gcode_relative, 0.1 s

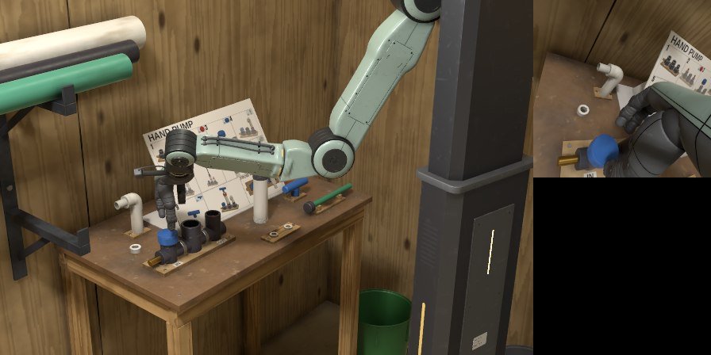R 449 444 911, 0 0 -100, 94 -35 0, 54, tips 19 19 149, 31 93 150, 8 92 150, -14 49 79. Base. Camera -1163 1301 1801, 75 -53 -40, -58 -81 0

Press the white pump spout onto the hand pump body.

G91 G1 X3.9 Y0.3 Z4.0 A-0.2 B-0.2 C1.0 S44.6
M100 (thumb) 0.3 7.1 -1.0
M100 (index) -0.5 -3.2 -0.5
M100 (middle) 0.0 -3.1 -1.0
